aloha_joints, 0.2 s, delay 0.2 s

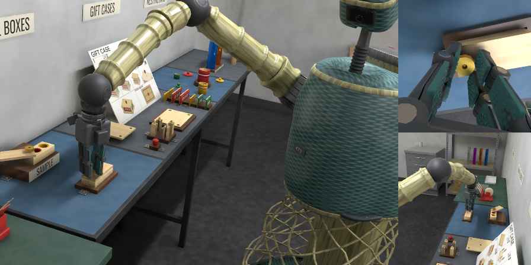R joints 125 13 39 78 137 64 108, 872 -63 863, 0 0 -100, -94 -34 0, 21. Torso joints 469. Base. Camera 1142 1048 1485, -43 -81 -39, -90 42 14
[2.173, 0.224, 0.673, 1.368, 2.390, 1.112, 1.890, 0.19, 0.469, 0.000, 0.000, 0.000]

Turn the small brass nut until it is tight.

[2.212, 0.170, 0.578, 1.368, 2.498, 1.068, 2.372, 0.32, 0.469, 0.000, 0.000, 0.000]
